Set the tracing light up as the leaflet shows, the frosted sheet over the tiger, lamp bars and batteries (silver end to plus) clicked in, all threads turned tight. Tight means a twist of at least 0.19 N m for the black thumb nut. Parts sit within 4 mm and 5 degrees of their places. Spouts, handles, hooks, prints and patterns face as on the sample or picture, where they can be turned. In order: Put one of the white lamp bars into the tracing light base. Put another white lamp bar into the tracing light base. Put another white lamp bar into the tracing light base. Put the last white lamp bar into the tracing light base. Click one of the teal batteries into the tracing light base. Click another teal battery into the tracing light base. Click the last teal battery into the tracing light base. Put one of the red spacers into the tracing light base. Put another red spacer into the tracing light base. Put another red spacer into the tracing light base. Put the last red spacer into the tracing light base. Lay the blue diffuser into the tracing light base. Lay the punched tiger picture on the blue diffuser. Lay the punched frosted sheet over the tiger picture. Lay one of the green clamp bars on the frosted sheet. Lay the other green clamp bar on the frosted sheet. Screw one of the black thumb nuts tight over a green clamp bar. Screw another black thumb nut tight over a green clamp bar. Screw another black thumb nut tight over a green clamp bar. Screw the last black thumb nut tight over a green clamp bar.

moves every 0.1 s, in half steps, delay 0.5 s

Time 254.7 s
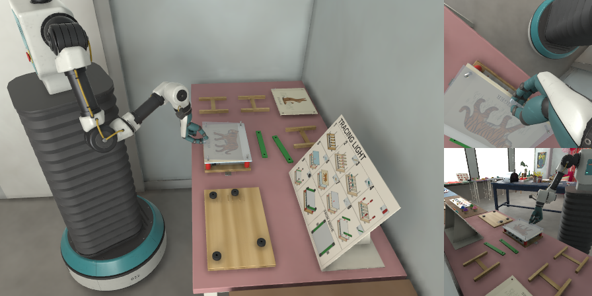C538 R484708526580559507441580492000t515539624i524554625m506554625r490543557l478541552e396680491

R477466501500500489500r500499504
R486474502501500491500i500502500r500497504
Rm500501501r500498503l500500502
Rr500499503
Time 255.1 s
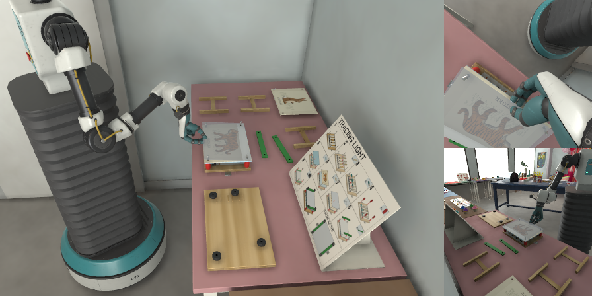C538 R482707526580559507441580492008t515535624i524559625m506558625r490543557l478541551e393680489

Rr500500502l500500502
Rt500500501
Rt500499501i500502501m500499499r500500501
Rt500490502i499512503m499492494
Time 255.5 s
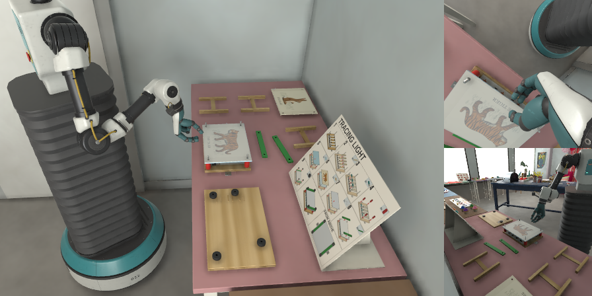C538 R478702525583555508445583492021t515529624i524565625m506565625r490540562l479539556e390680488

Rt500476502i497527502m499479476
Rt500466500i494534499m500478459r500501501l501500501
Rt500469497i495528496m501487462
Ri494515496m501499475l500500501
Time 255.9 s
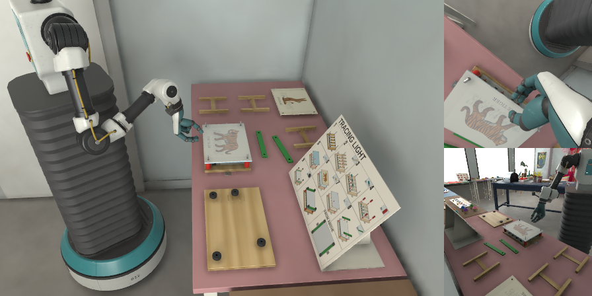C538 R478703525583555508445583492022t515528624i524565625m506566625r490539565l478539558e390680488

Rm500501489l500500501
Rm500501494
hold
hold
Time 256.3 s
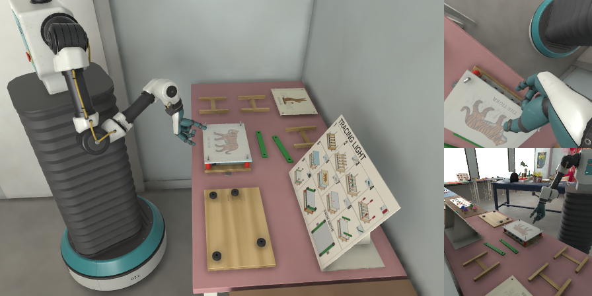C538 R478703525583555508445583492053t515502626i520596627m506543593r490540565l479539558e390680488

R502476504t500511501i500488501
R509456507501502502500
R531446517500502506500t500513500i500488499
R556452531499504513500t500510496i500490490
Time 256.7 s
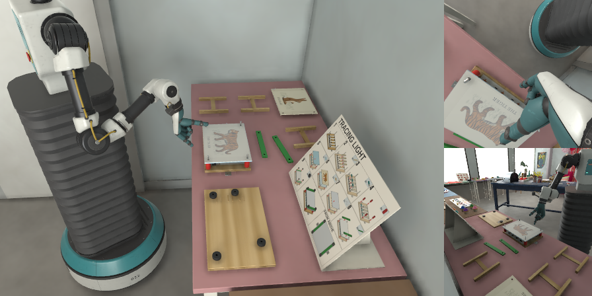C538 R478703525583555508445583492070t515488623i515603625m506544575r490540566l479539559e390680488

R583468544497506519500t500511489i500488483
R600484554498508522500t501512483i501490484
R609498561501514523500t501510486i501491491
R605500561503518523500t501512492i501491498
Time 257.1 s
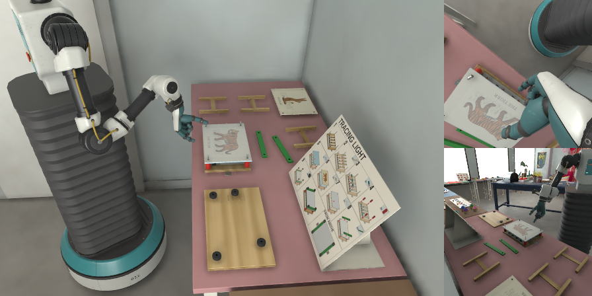C538 R480696526582557507444582493053t515500624i515591625m506544574r490540566l479539560e396679488

R591500558504524524500t499503498i500499499
R577498550502528525500t500505499i501496499m500500497r500500497l500500498
R559498543500532526500i500498500m500499500r499500500l501500500
R546498537502532525500r500500501l500500501
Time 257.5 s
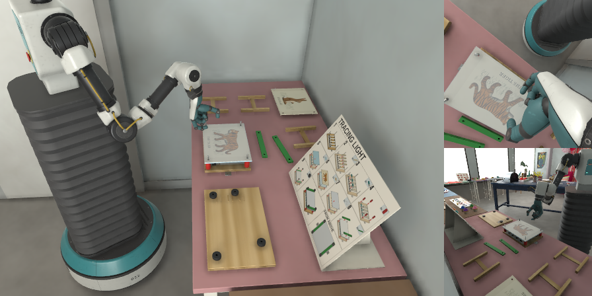C538 R498693535574568502432574496031t516514609i516577608m506544574r490540566l479539560e417677509

R533498534505534522500t501502500m500500502l500500501
R526498531505536517500t500499500i500498500
R517500525506538515500t500502499i500496498m500500498r500500498l500500498
R514500523505540513500t500500499i500499500m500500499r499500500l501500500
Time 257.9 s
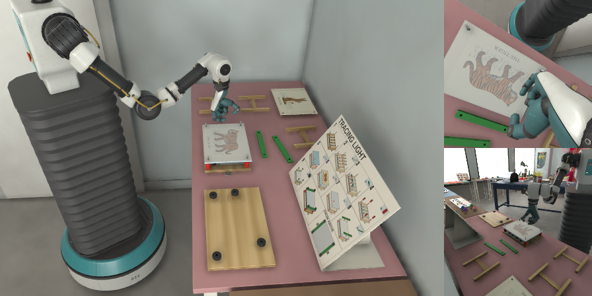C538 R513694544562578493422562508023t516520607i517572607m506544573r490540564l479539559e431668525

R508498520506540510500t501501500i500501500m500500501
R506498519506538510500m500500501r500500501l500500501
R501498517508538510500t500501501m500500501
R500498515508540510500i500501500
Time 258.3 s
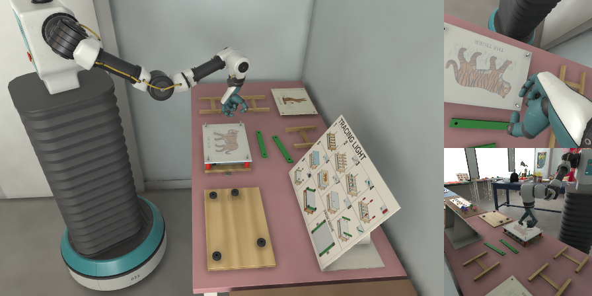C538 R520695550545587481419549531019t516522606i517569608m506544574r490540566l479539559e444650538

R495498515509540507500
R493498514509540507500
R489498511509540505500
R489498509509540505500
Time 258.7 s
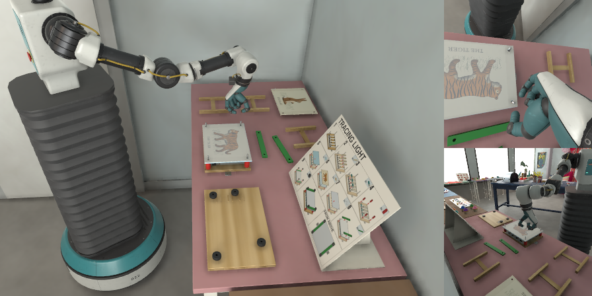C538 R521696554532591474426541554018t517524606i517569608m506543574r490540566l478539560e450640541

R487498510509540505500
R487498510509540505500
R486498508508540503500
R483498507510540502500
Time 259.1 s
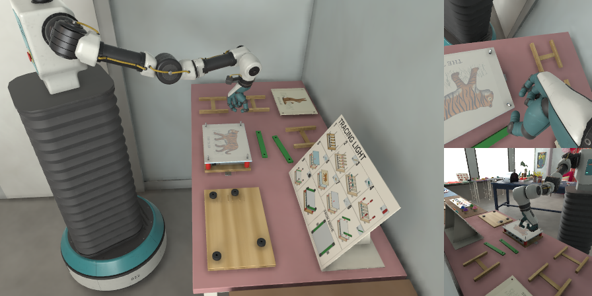C538 R521697556521594473440534572018t517524607i517570608m506543574r490540566l478539560e451638540

R482498508510540502500
R482498508509540501500
R482498508509540501500
R481498506509540501500
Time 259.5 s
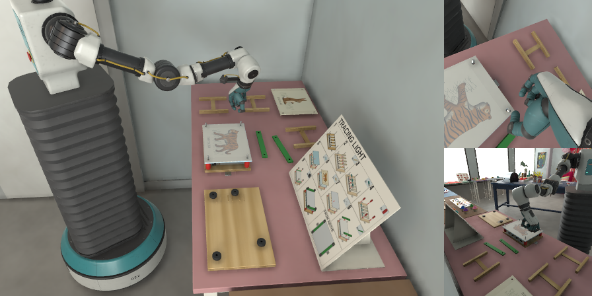C538 R518697558509596474464528589018t517524607i517570608m506543574r490540566l478539560e449645535

R481498506509542501500
R478500505508542499500
R478500505508540499500
R478498505508540499500
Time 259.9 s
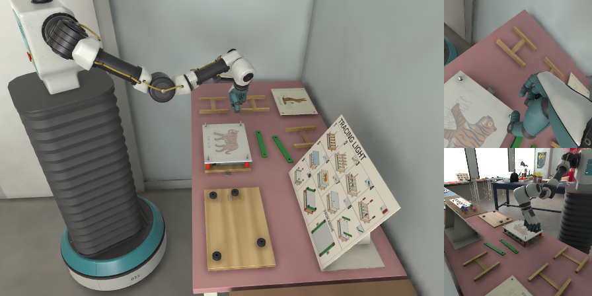C538 R515697560502598479489522597018t517524607i517570608m506543574r490540566l478539560e444654529

R478498505508542499500
R476498505507542497500
R476500505507540495500
R474500506507540495500
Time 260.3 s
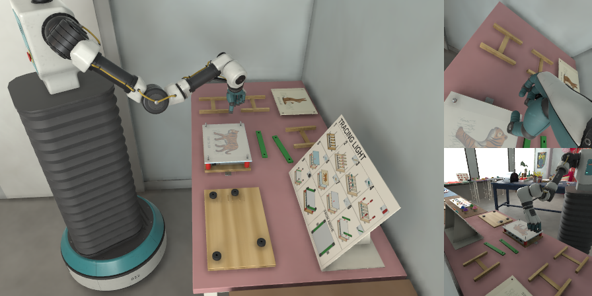C538 R511698561497599484517516597018t517524607i517570608m506543574r490540566l478539560e437662522

R476500505507540495500
R476498505507542495500
R476498505507540495500
R474498504507540495500
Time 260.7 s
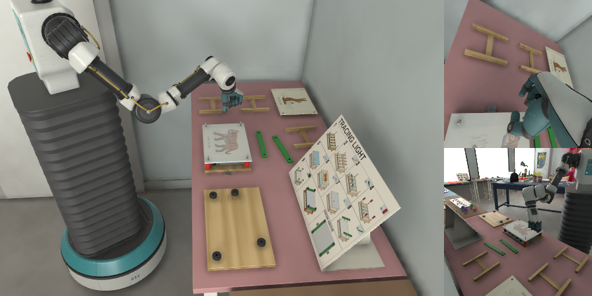C538 R507698562495599491543510589018t517524607i517570608m506543574r490540566l478539560e430669517

R474502504504540494500
R476502505504538494500
R483502505503526497500
hold
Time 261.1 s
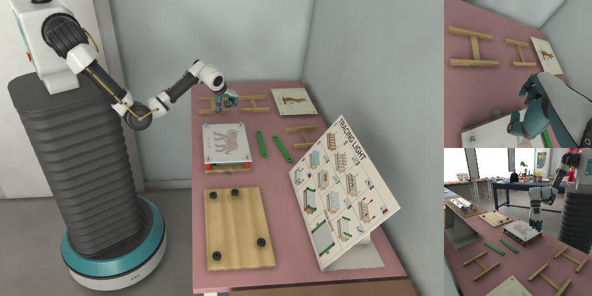C538 R503698563497600497567505574018t517524607i517570608m506543574r490540566l478539560e421675516

hold
hold
hold
hold
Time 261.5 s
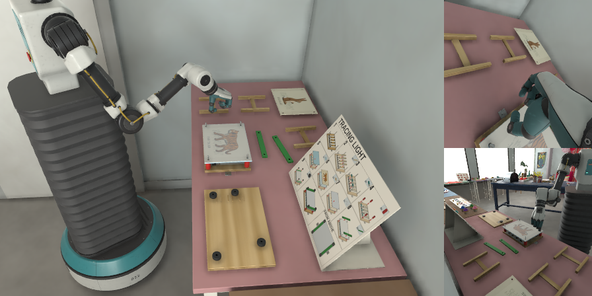C538 R499699564500600500583500556018t517524607i517570608m506543574r490540566l478539560e413679519

R496496500
hold
hold
hold
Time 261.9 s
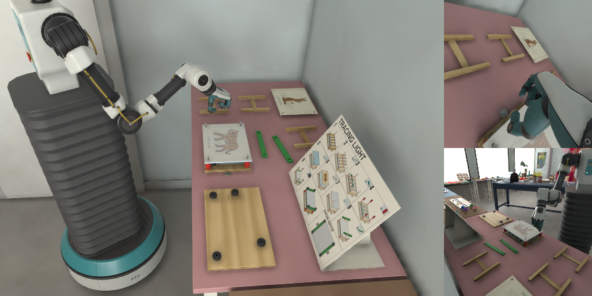C538 R499699564500600500583500556018t517524607i517570608m506543574r490540566l478539560e412679519

B501500499
B505498492
B514494480
B525490466
B534486453
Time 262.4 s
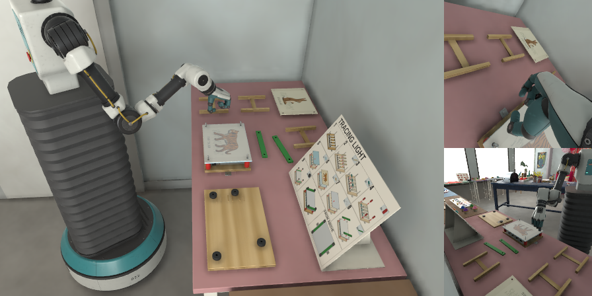C538 R499699564500600500583500556018t517524607i517570608m506543574r490540566l478539560e412679518

B540483444
B543481440
B543481440
B541482442
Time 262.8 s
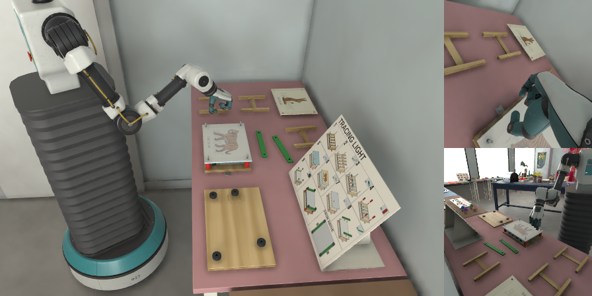C538 R503698557500600501586500551018t517524607i517570608m506543574r490540566l478539560e416679516

R492492501499500498500 B537484448
R493494503 B529487459
B519492473
B509496487
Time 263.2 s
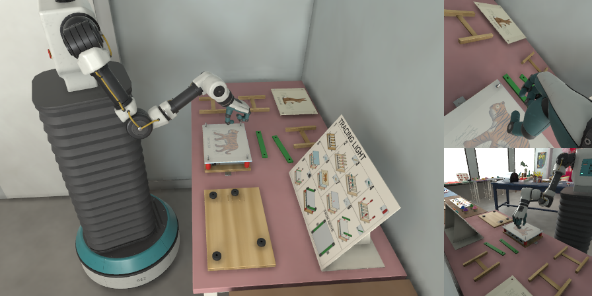C538 R522700535499600500593500536018t517524607i517570608m506543574r490540566l478539560e427679509

hold
hold
hold
hold
